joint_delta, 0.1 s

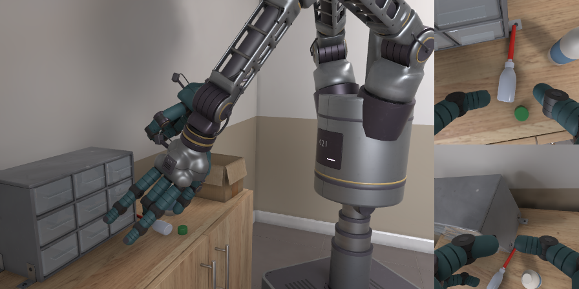R joints -58 69 -45 105 -125 18 -72, 861 42 243, 78 -16 -60, -43 -83 -34, 22, tips 0 -27 208, 37 162 209, 0 24 211, -37 164 207. L joints 8 59 -7 82 26 24 -3, 858 189 61, 28 -35 -89, -82 -56 -4, 67, tips 0 59 232, 37 -164 207, 0 -37 212, -37 -160 211. Torso joints 192. Camera 1031 1057 442, -35 -91 -21, -94 35 0

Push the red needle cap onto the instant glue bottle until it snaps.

R500500500500500500500499t500500500i500503497m500500500r500500500 L444520438471481534556489t500488491i500500500m500501498r500496496
